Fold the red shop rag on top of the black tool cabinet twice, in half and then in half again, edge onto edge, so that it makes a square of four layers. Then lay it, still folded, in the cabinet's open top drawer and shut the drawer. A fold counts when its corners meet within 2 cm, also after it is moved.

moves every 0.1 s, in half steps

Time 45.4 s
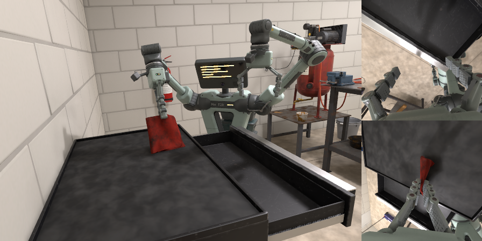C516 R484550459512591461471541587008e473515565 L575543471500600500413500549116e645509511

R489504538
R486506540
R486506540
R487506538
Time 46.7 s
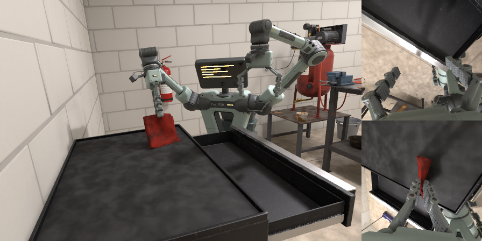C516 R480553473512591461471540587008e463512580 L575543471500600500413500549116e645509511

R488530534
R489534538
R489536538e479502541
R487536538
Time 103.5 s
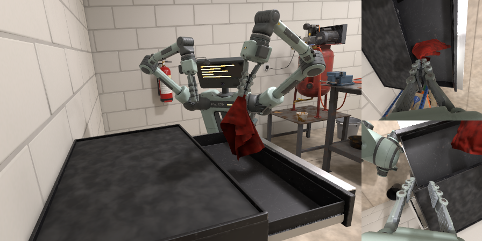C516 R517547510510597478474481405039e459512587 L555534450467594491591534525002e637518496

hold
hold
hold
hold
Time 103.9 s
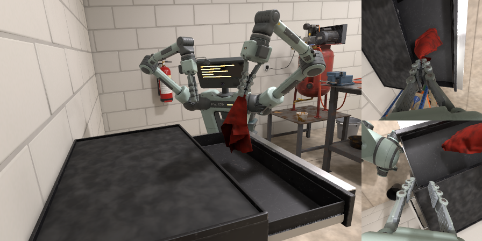C516 R517547510510597478474481405039e459512587 L555534450467594491591534525002e637518496

hold
hold
hold
hold
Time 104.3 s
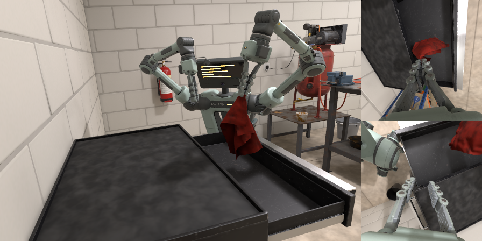C516 R517547510510597478474481405039e459512587 L555534450467594491591534525002e637518496

hold
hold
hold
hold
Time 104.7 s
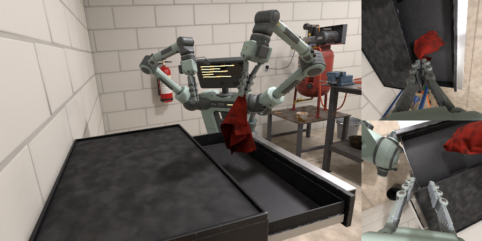C516 R517547510510597478474481405039e459512587 L555534450467594491591534525002e637518496

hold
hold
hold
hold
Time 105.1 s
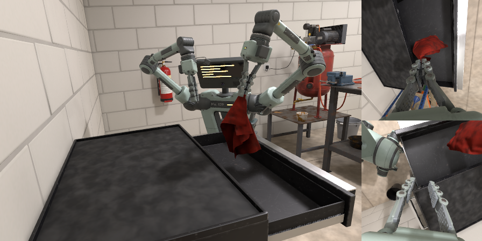C516 R517547510510597478474481405039e459512587 L555534450467594491591534525002e637518496

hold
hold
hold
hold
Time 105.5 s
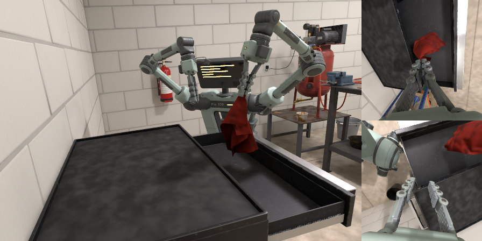C516 R517547510510597478474481405039e459512587 L555534450467594491591534525002e637518496

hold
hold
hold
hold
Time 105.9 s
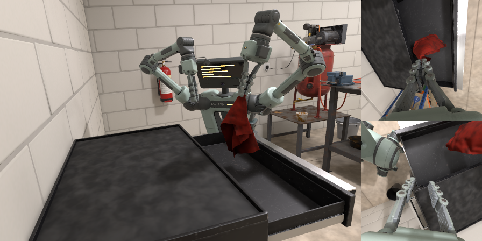C516 R517547510510597478474481405039e459512587 L555534450467594491591534525002e637518496

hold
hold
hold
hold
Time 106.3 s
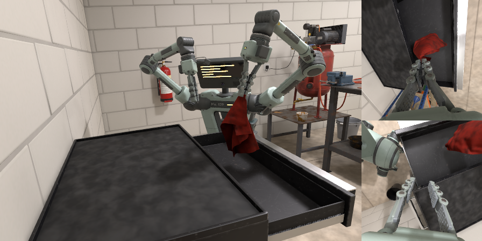C516 R517547510510597478474481405039e459512587 L555534450467594491591534525002e637518496

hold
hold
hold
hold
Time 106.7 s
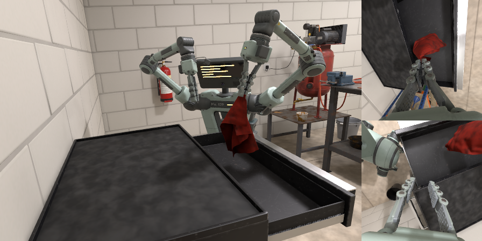C516 R517547510510597478474481405039e459512587 L555534450467594491591534525002e637518496

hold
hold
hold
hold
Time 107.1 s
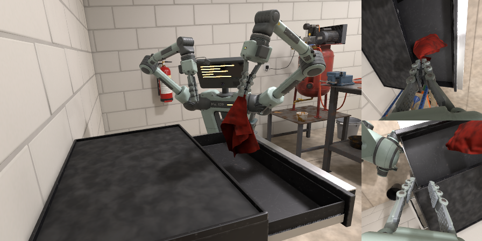C516 R517547510510597478474481405039e459512587 L555534450467594491591534525002e637518496

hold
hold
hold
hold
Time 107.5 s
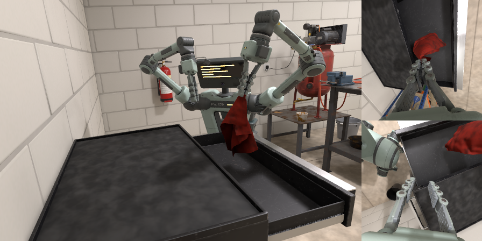C516 R517547510510597478474481405039e459512587 L555534450467594491591534525002e637518496

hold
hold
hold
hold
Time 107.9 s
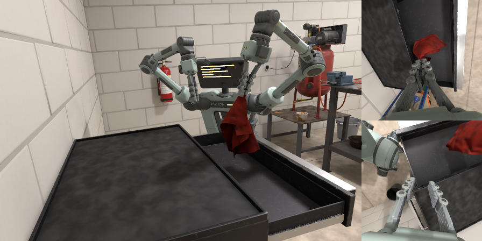C516 R517547510510597478474481405039e459512587 L555534450467594491591534525002e637518496

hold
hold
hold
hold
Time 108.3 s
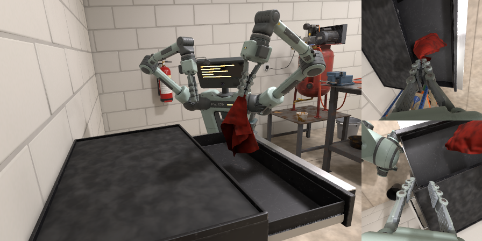C516 R517547510510597478474481405039e459512587 L555534450467594491591534525002e637518496

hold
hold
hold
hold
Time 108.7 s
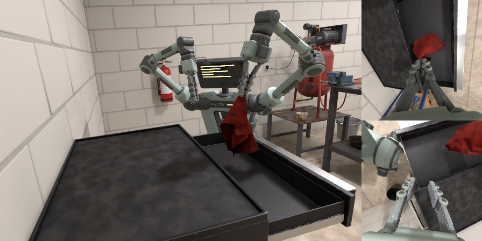C516 R517547510510597478474481405039e459512587 L555534450467594491591534525002e637518496

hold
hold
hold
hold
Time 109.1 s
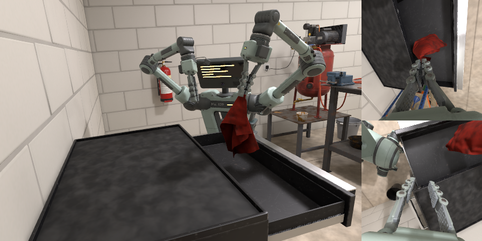C516 R517547510510597478474481405039e459512587 L555534450467594491591534525002e637518496

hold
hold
R501500498501500496500
R505500485499500485500 L502492507500508500500
R509500469497500473497 L504482514500516500500
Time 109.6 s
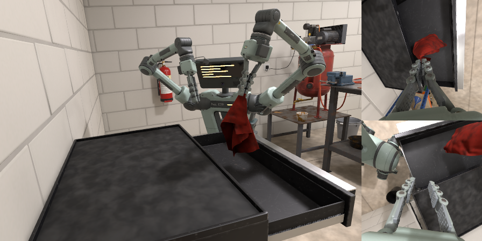C516 R518547508518596478473483405039e458513587 L555533451467594492592534521002e637518497

R513500458495500460500 L506476519500520500500
R515502450494500451495 L507472524500524500500
R517502446494498449500 L506470525500528500500
R517500446493498449500e466560482 L508470526500528500500
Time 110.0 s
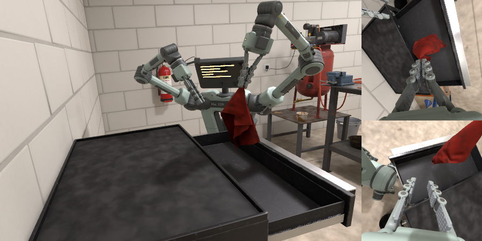C516 R521547497551583475469490406034e451524582 L557526456466594498594534504002e636517497

R517500446491498448500e468562482 L508470526500526500500
R517498446491496448496e472568477 L508470526500526500500
R515498446491496448500 L508470526501526498500
R517500446490496450500 L507470524501526498500
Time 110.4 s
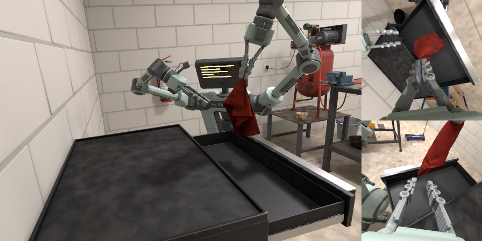C516 R525547485579555472469497405030e445539576 L559519462466594505593534485002e633515498

R516500448488496449500 L506470525500528500500
R514498448487496451496 L508472524500526500500e487482512
R511498455489496458500 L505476521502522501500e491470526
R509498467492498468500 L505480517500518500500e491468531
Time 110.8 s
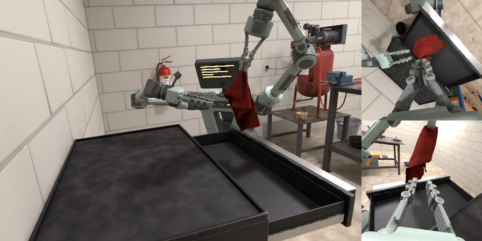C516 R528547474593523472472500404026e443557568 L560514467468594512588534468002e630511501

R506500483496498482500 L503488510e495480520
R502500494 L501496503500502500500e500494506
hold
hold
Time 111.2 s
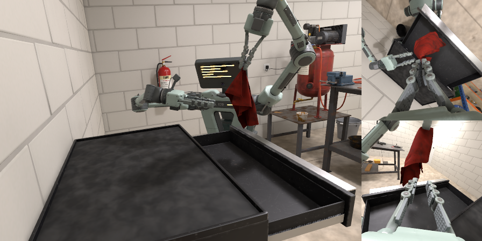C516 R528547473595517473472500404026e444562566 L560512468468594513587534466002e630508504

hold
hold
hold
hold
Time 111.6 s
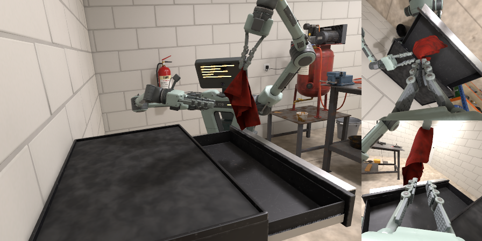C516 R528547473595518473472500404026e444562566 L560513468468594512587534466002e630509504

hold
hold
hold
hold
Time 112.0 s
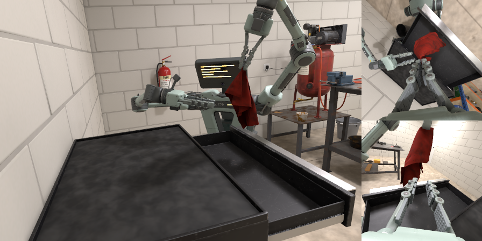C516 R528547473595518473472500404026e444562566 L560513468468594512587534466002e630509504

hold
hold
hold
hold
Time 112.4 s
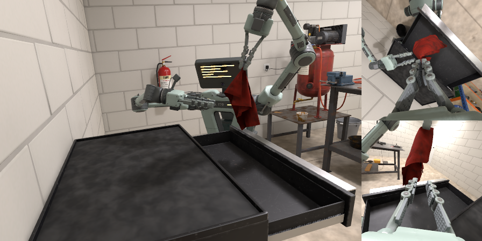C516 R528547473595518473472500404026e444562566 L560513468468594512587534466002e630509504

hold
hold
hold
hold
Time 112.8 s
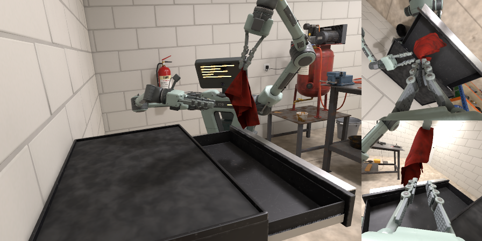C516 R528547473595518473472500404026e444562566 L560513468468594512587534466002e630509504

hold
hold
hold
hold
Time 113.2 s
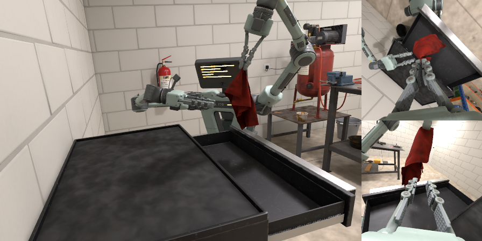C516 R528547473595518473472500404026e444562566 L560513468468594512587534466002e630509504

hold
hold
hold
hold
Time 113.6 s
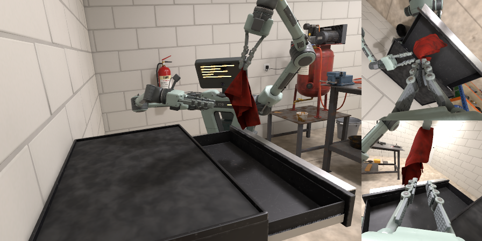C516 R528547473595518473472500404026e444562566 L560513468468594512587534466002e630509504

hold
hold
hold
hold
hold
